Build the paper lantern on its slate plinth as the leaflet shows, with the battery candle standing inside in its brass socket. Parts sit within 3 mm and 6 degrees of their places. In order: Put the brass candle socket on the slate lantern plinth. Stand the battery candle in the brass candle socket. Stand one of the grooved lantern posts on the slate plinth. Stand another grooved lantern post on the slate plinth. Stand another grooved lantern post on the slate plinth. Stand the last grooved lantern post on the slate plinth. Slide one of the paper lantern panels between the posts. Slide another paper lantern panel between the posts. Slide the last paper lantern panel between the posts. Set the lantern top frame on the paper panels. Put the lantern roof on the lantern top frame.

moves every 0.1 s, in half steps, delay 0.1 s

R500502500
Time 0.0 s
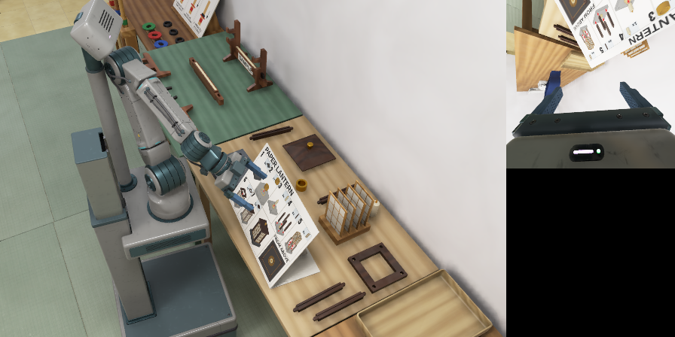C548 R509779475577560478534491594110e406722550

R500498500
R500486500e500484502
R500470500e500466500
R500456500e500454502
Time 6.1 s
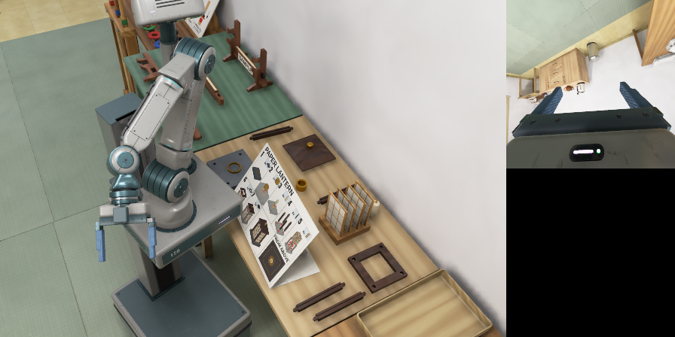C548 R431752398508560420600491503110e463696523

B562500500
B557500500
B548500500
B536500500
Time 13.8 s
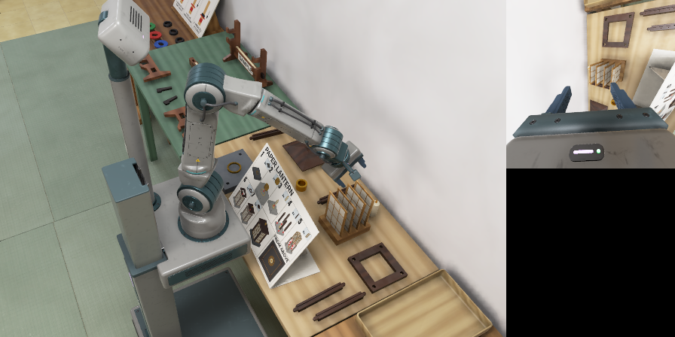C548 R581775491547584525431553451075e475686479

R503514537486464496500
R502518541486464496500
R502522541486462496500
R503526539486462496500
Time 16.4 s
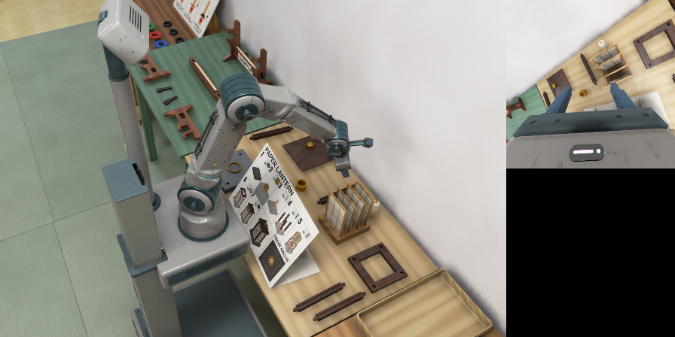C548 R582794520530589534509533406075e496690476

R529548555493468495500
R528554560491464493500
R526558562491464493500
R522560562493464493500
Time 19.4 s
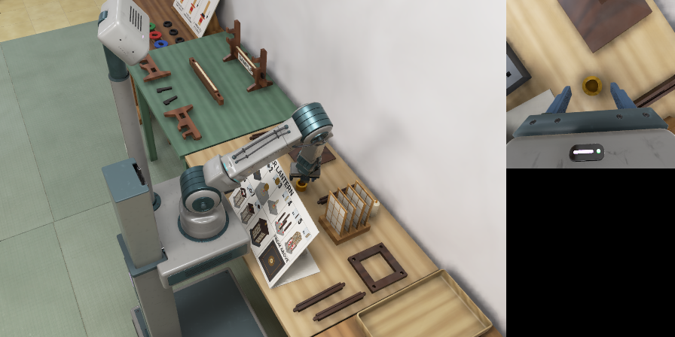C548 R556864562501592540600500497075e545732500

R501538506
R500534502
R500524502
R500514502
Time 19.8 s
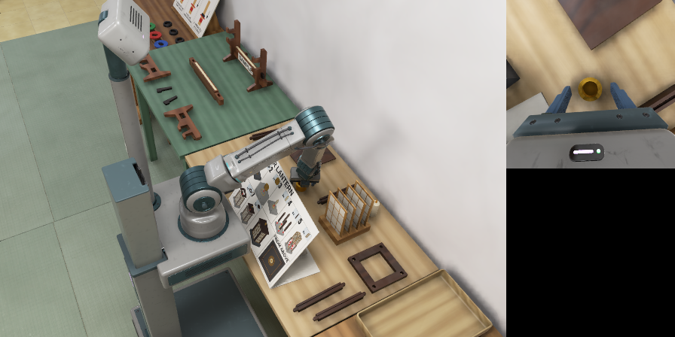C548 R557871563501592539600500497075e547738504

hold
R500504500
R500502500500500500460
R500502500500500500460
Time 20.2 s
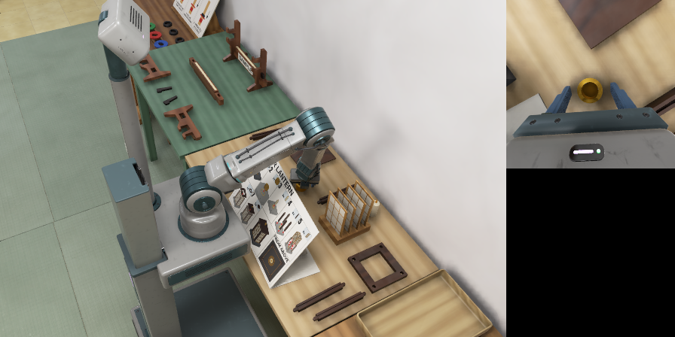C548 R557873563502592539600500497075e548739505

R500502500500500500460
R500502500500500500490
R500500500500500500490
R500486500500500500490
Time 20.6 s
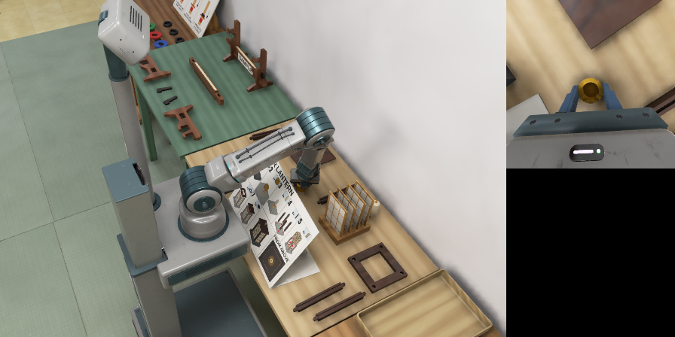C548 R557873563502592539600500497044e548739505

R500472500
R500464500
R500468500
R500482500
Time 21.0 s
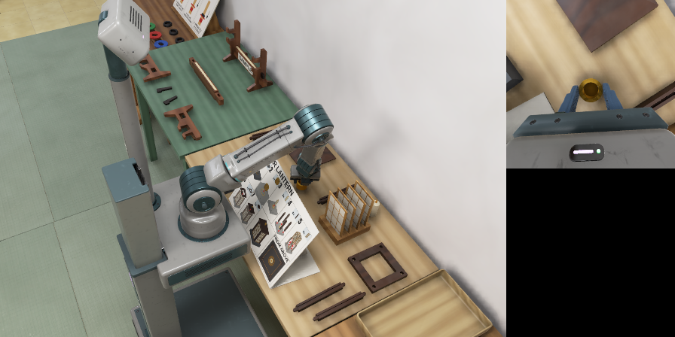C548 R557867563502592539600499497045e546735503

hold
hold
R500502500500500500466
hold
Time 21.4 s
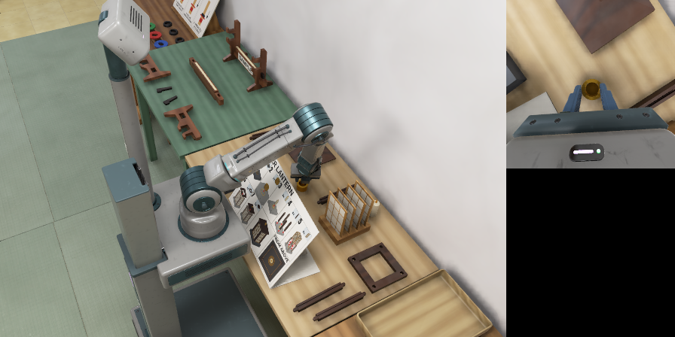C548 R557866563502592539600500497033e545734502

hold
R500500500500500500540
R501492496500500500540
R499484492500500500540
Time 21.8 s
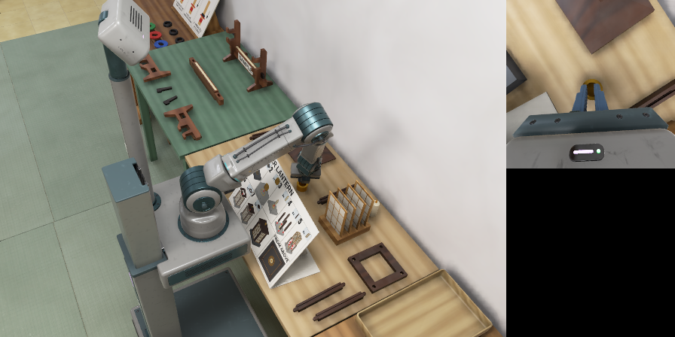C548 R557865563502592539600500497028e545733502

R497480490502500500535
R499482494
R501490496
hold
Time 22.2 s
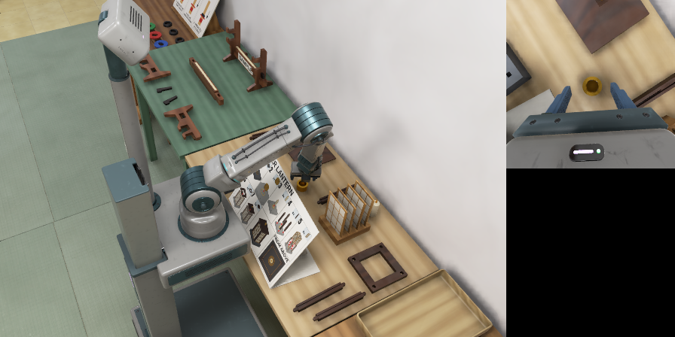C548 R557861562502592540600500497075e544730499

hold
hold
R502518502
R503532505
R503542506
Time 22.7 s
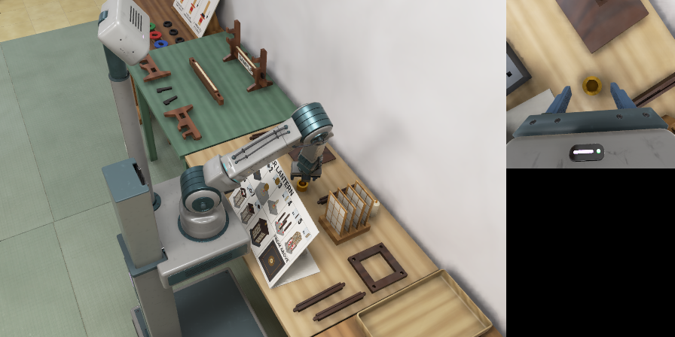C548 R557862562502592540600500497075e545731499

R503540506
R501538504
R499534504498500500500
R502524502
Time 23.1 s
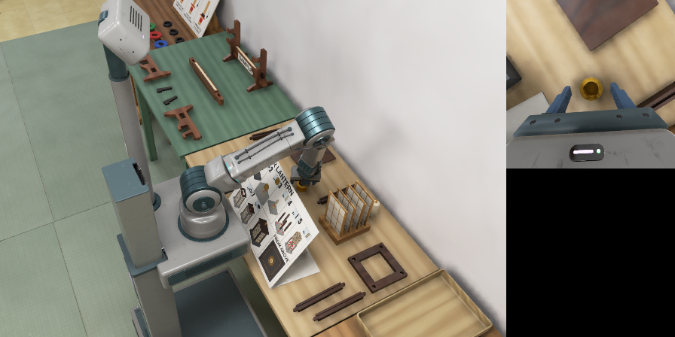C548 R557870563501592540600500497075e547737502

R500514502
hold
hold
R500502500500500500460
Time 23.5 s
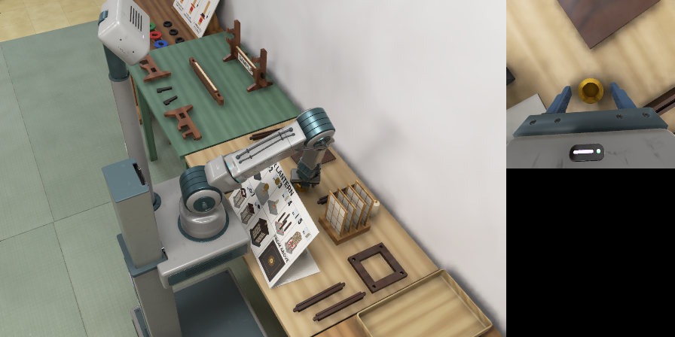C548 R557873563501592539600500497075e548740505

R500502500500500500460
R500502500500500500460
R500502500500500500460
R500498500500500500490
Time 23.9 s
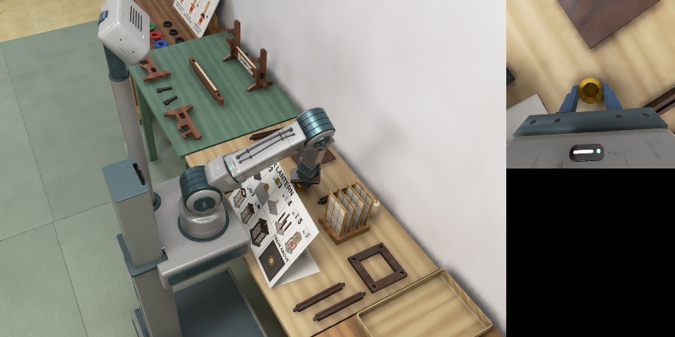C548 R557873563501592539600500497044e548740505

R500486500500500500490
R500472500500500500490
R500466500
R498468500
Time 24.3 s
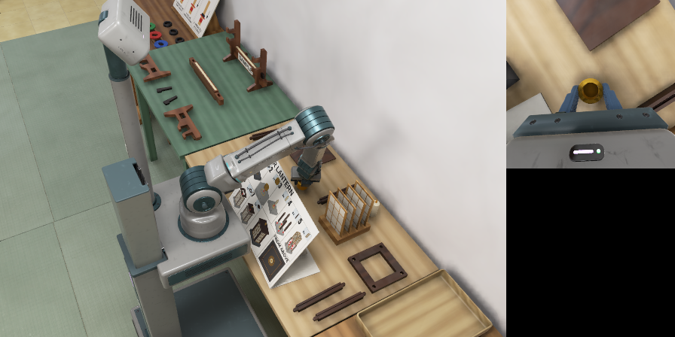C548 R557869563502592539600500497044e547737504

R500480500
hold
hold
hold
R496484514
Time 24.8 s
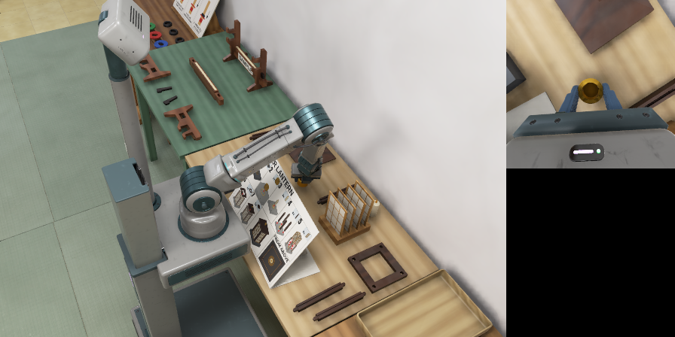C548 R557866563501592539600500497044e546734502

R494464531500502500500
R489444553500504500500
R485432566500504500500
R482424572500504500500
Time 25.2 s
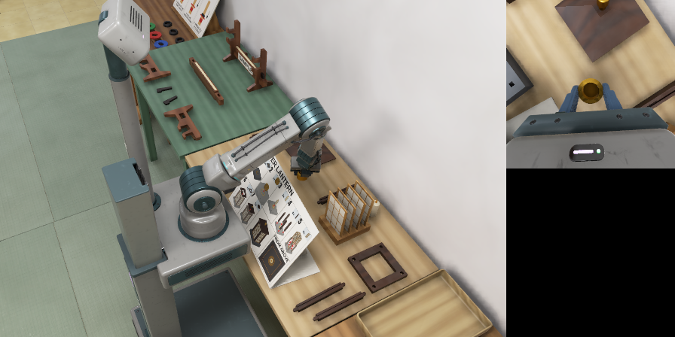C548 R556859569502592539600500495044e542729505

R478422574500504500500
R469424574500504500500
R461426575500506500500
R450432572
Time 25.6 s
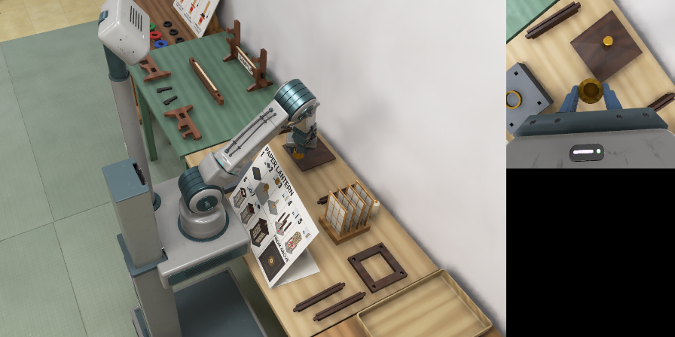C548 R552843585503592539600500492044e531719512

R438440566502504500500
R423456558502504500500
R408472548500506500500
R399492532
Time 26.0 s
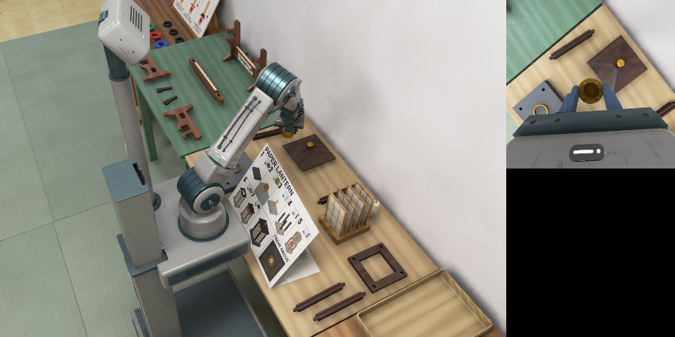C548 R539830598504592539599500489044e517711520

R395508515500504500500
R398530494500504500500
R402544478500506500500
R410558465500506500500
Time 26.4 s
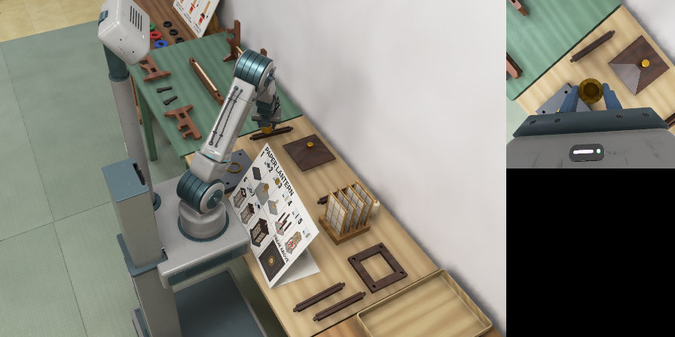C548 R518831602506592539599500485044e501707528

R420564454
R429570446500504500500
R435572442500506500500
R442572441
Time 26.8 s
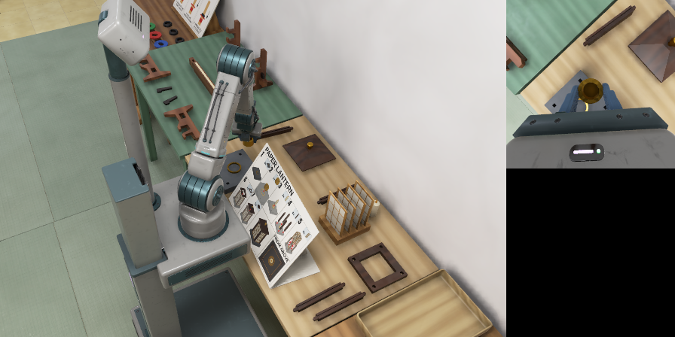C548 R501843594507592539598500482044e489709537

R450568442498504500500
R462556452
R473540466500502500500
R486522482
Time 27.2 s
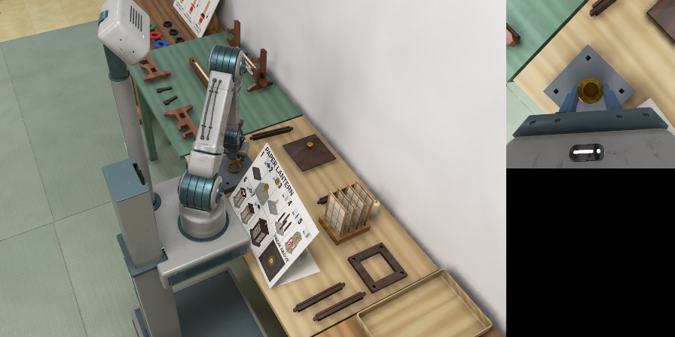C548 R490857583508592538598500479044e483716547

R495508493
hold
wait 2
R502504502
R501508504
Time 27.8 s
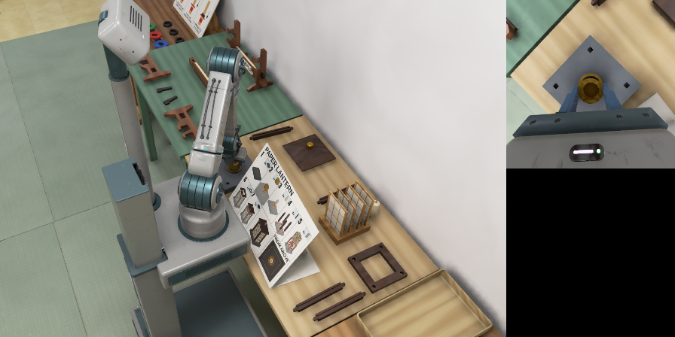C548 R488859581509592539598500479044e482718549

R499512504
R499512504
R501510506
R501510506
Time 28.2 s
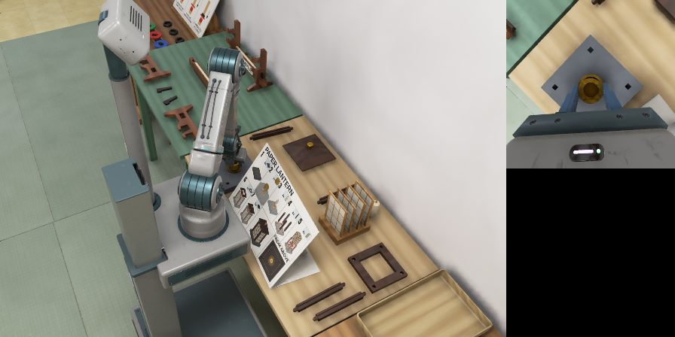C548 R488861581508592538598500479044e482720551

R502510502
R500512500
R500512500
R500512500
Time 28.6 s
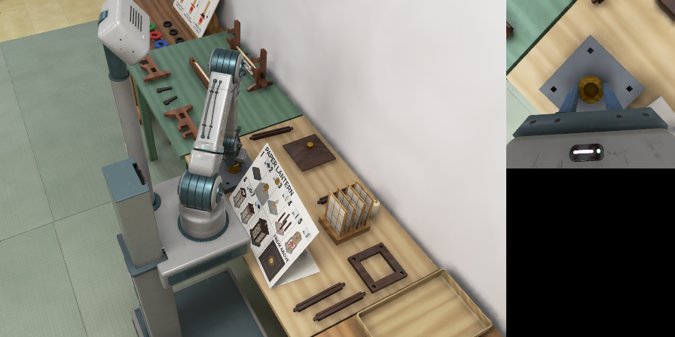C548 R489863582509592538598500479044e483722552

R500510500
R500512500
R500512500
R500512500
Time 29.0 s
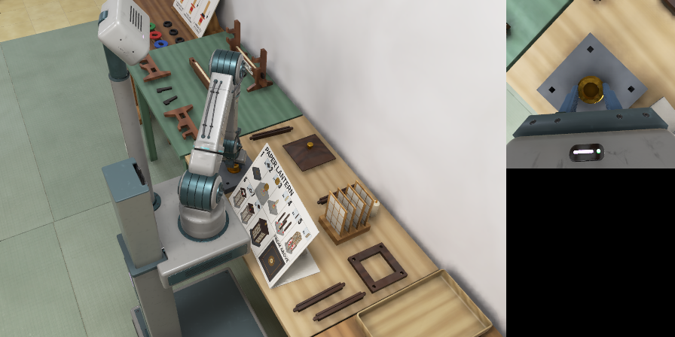C548 R489865582509592539598500479044e483724554

hold
R500502500
hold
hold
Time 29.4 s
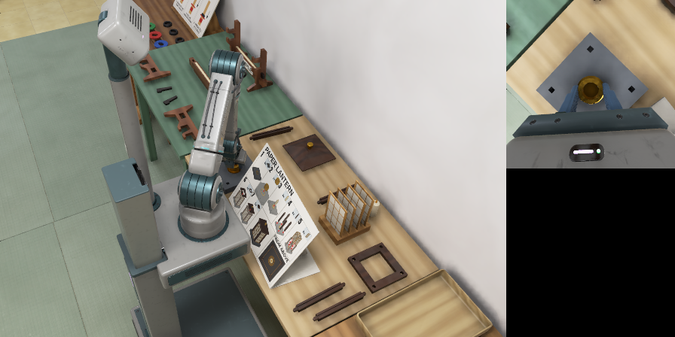C548 R489865582509592539598500479044e483724554

hold
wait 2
R500502500500500500518
hold
hold
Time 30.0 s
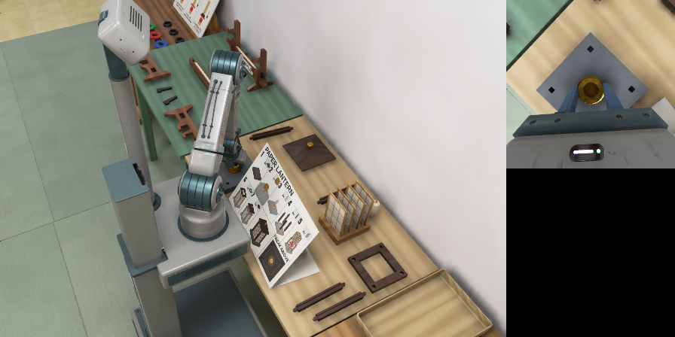C548 R488865582509592539598500479060e483724554

hold
R500500498
R501480496500502502500
R505458497500504502500
R527454508497514504497
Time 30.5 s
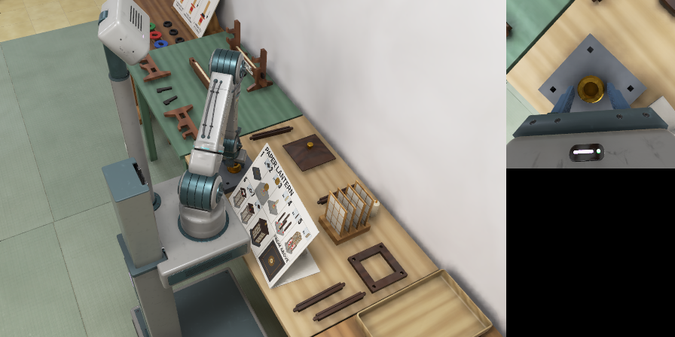C548 R489863582508592538597501478062e483723553

R553464522493524507497
R572478534490534511500
R580488536490536511500
R580494532491538509500
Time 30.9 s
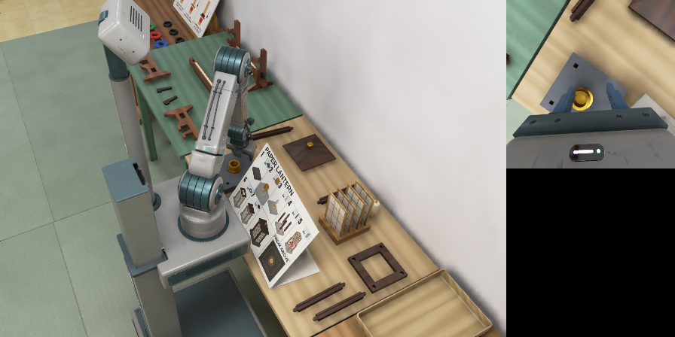C548 R500855587510594532592504460059e487716545

R583496528491538509500
R586496522493538507500
R586496518493538507500
R587496512493538505500
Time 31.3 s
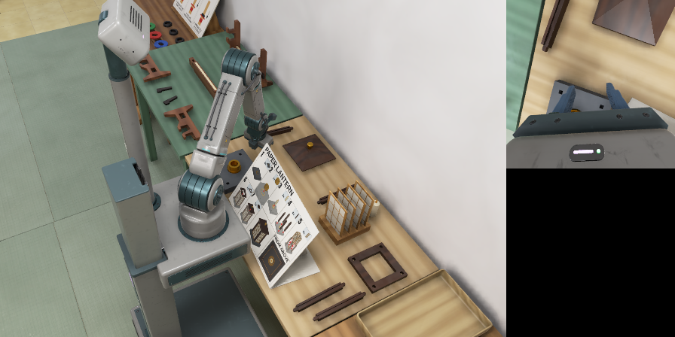C548 R517854592512596524577506437059e493718545

R587496510491538505500
R588498504491538505500
R589498500492540503500
R590500494494540501500
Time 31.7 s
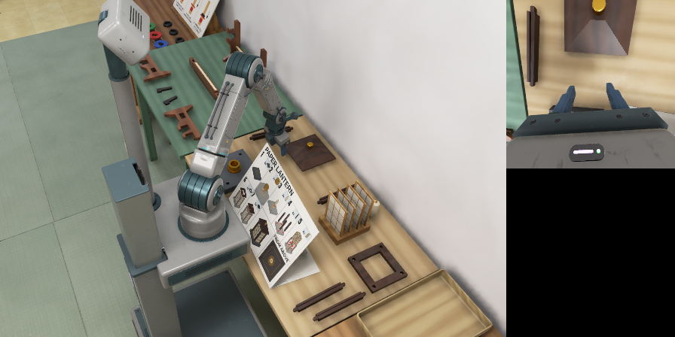C548 R536853594513598514556504417059e497722547

R588500490494538501500
R589500484494538501500
R590500480492540499500
R588500478492540499500
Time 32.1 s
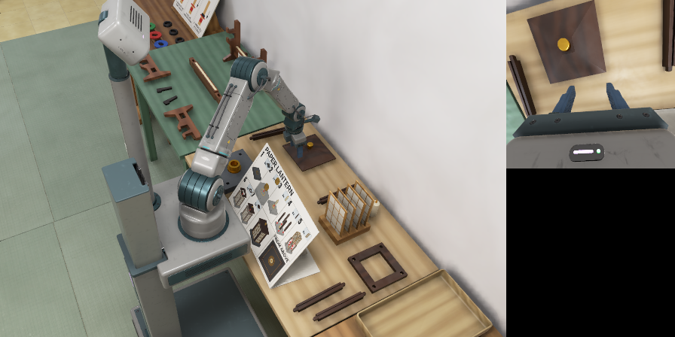C548 R554852591515599506531501405059e500728550

R587502474494538497500
R585502468494538497500
R584502465495540495500
R582502463493540495500
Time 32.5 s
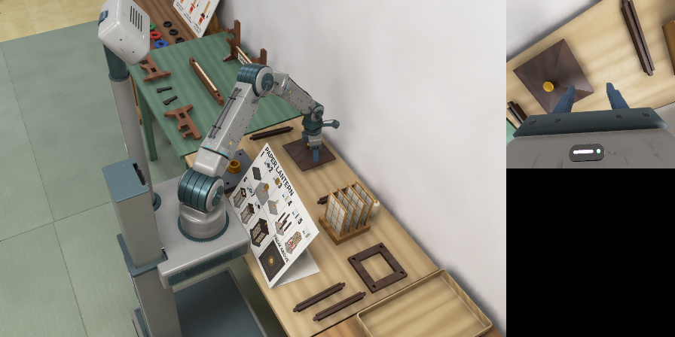C548 R572852585517599496503496400059e505735553

R581504457493538495500
R579502453495538493500
R578502448495540493500
R572502446495538491500
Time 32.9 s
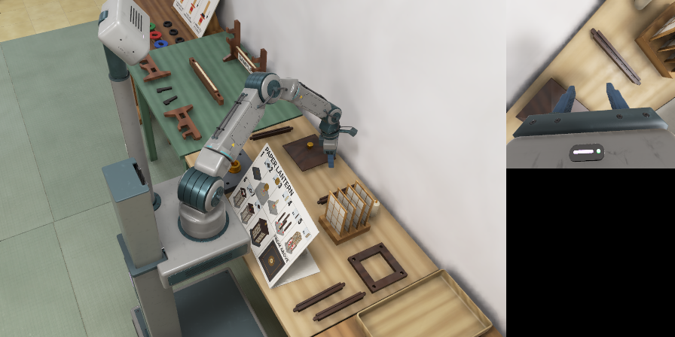C548 R589852576518597487475492404059e512743554

R571502443493538491500
R567500439493538489500
R566502435493538489500
R560502432495538489500
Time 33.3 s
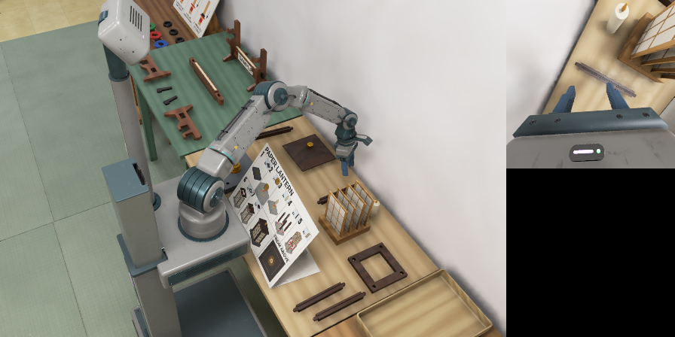C548 R603852564520595477449490415059e519751553

R558502429496538487500
R553500425496536487500
R549500422494536485500
R545500422494536485500
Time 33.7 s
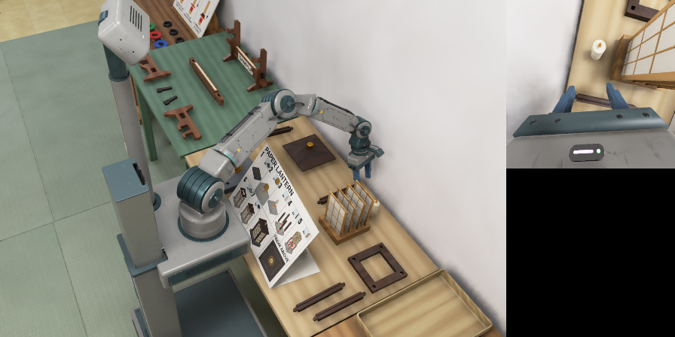C548 R614852549520593469427493432059e525757550

R541502425494534485500
R531502438496526487500
R523500455497520492500
R512500475
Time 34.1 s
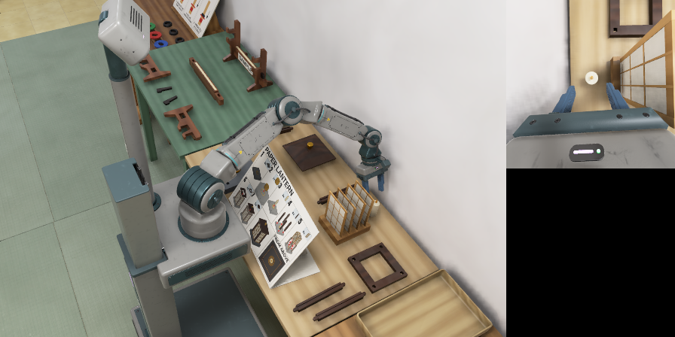C548 R622852535521590461414499450059e530762547

R505502493500504498500
hold
hold
hold
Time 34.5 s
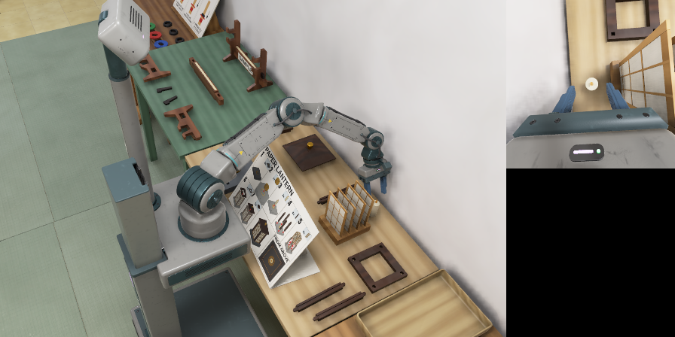C548 R623852533521589461412500453059e531763546

R501522490
R504542482
R507554481
R506552485
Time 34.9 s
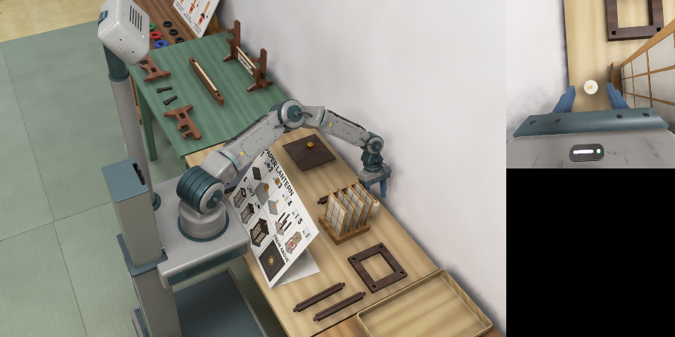C548 R624857531521589461412500453059e532765545

R504546488
R503542490
R505530495
R503518496
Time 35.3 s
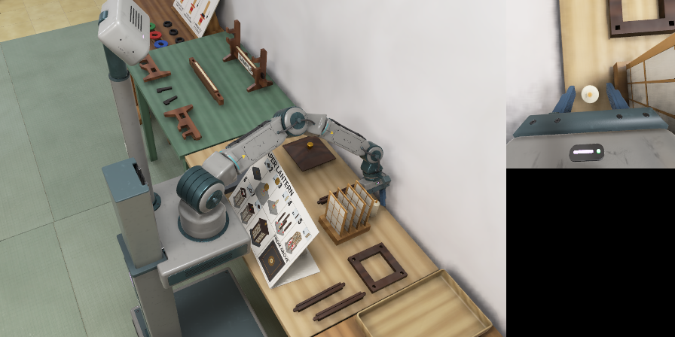C548 R625866529521589460412500453059e535771544

R502506500500498500500
R500504500
hold
R500502500500500500460
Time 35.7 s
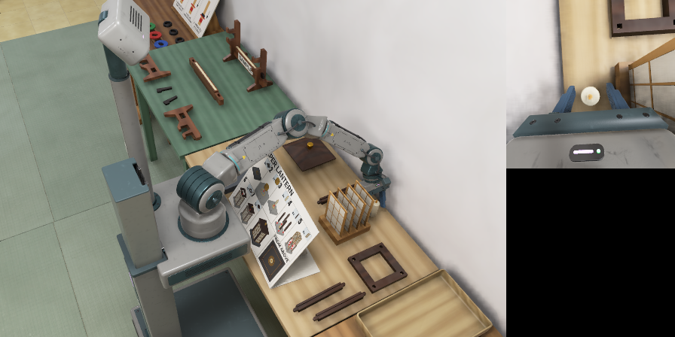C548 R625867528521589461412500452059e535773544

R500500500500500500460
R500500500500500500460
R500502500500500500490
R500500500500500500490e495502505
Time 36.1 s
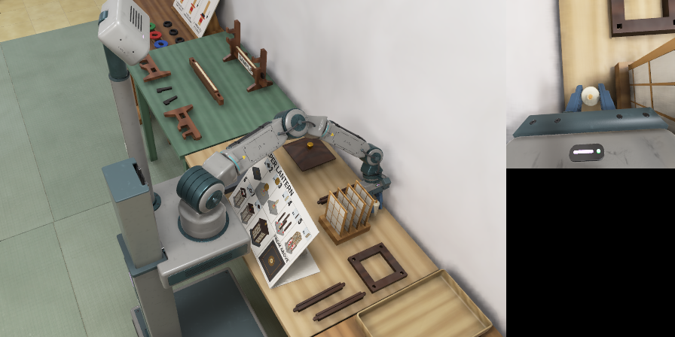C548 R625867528521589461412500452029e535773544

R500486500500500500490
R500472500
R500464500
R498468498
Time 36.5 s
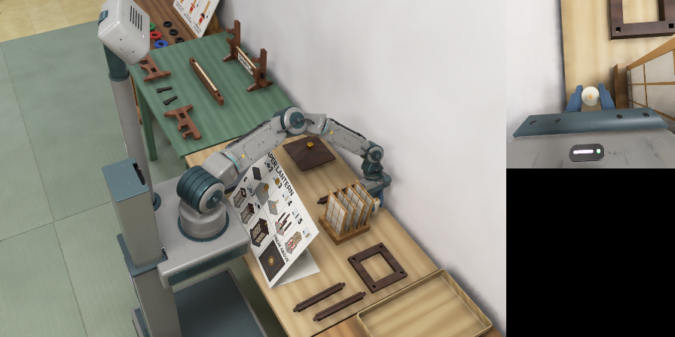C548 R625863528522589461412500452029e534771544

R498482500
R500494500
hold
hold
R491498521502492502500
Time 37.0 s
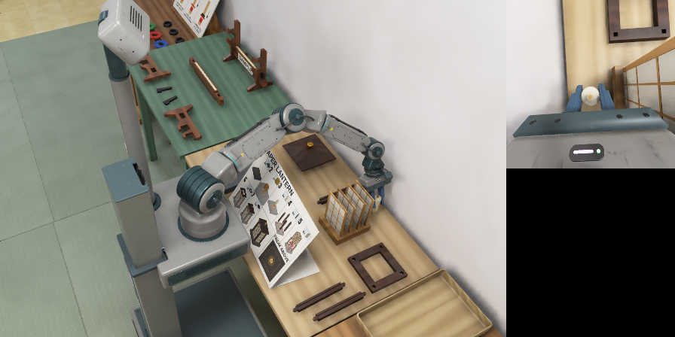C548 R625859528521589460412500452029e534768545

R479492548503484505500
R465484574503474506500
R455482589505468509500
R446480597507464511500
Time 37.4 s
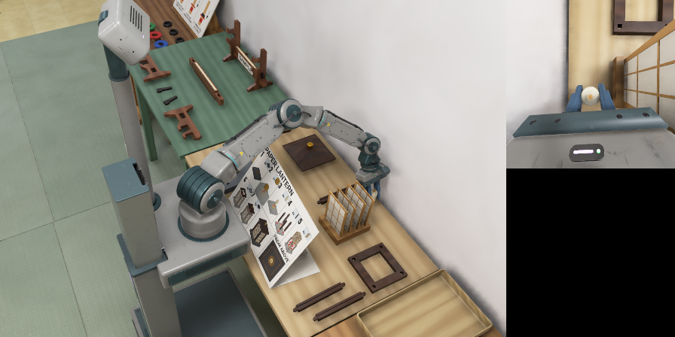C548 R621858537523591464418498443029e530764547

R438480596507464511500
R430484593505464509500
R427486589505462507500
R422488582505462507500
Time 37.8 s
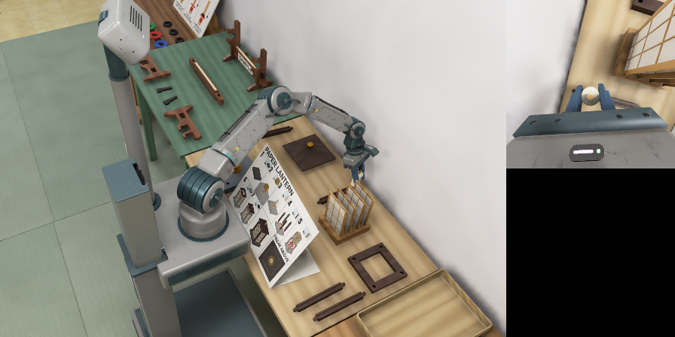C548 R609854557524593474435496424029e521755552

R416488577505462507500
R409492572505462505500
R406494567505462505500
R401496559506462503500
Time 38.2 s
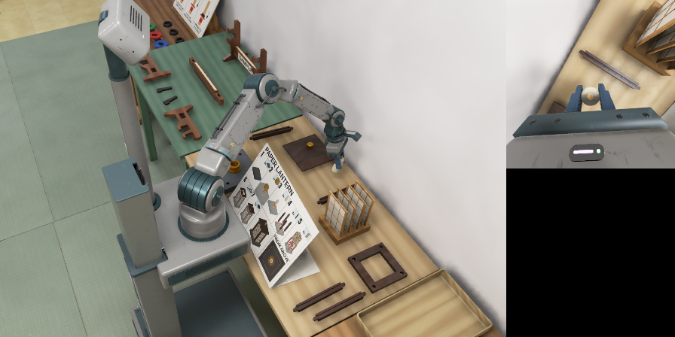C548 R592851573527595485459497409029e509744555

R399496554506462503500
R394498548504462501500
R393500541504462501500
R392502535504462499500
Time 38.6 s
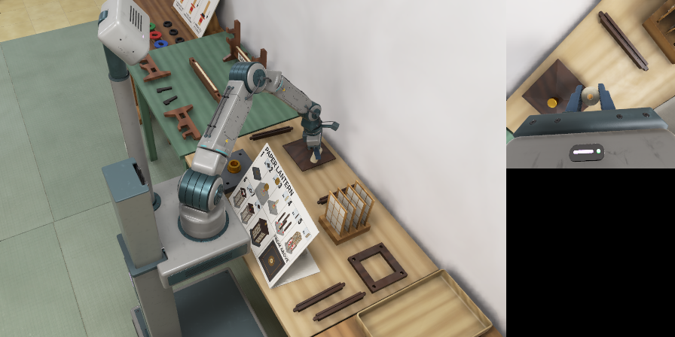C548 R571850585528596496485500401029e498734556

R391500531504462499500
R387502525504462499500
R388502519505462497500
R390502509503462494500
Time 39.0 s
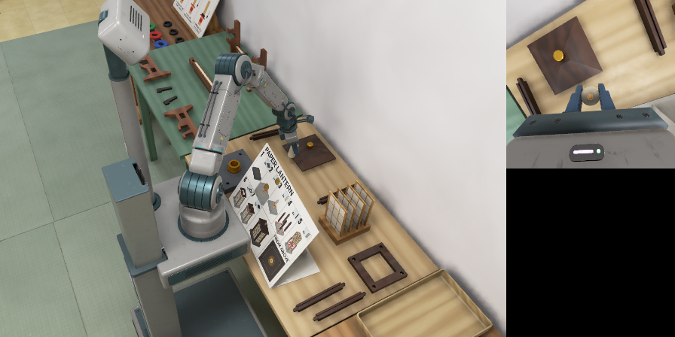C548 R548850592529596506513503401029e487726554

R387500502503462494500
R386500494503462492500
R389500486503462492500
R390502478503462492500
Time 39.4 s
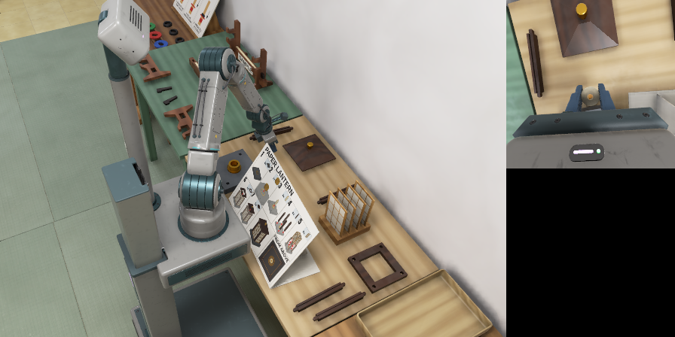C548 R524850592530594517540504408029e474719551

R393502473503464490500
R398502467503464490500
R404502464503466490500
R426500467503474492500
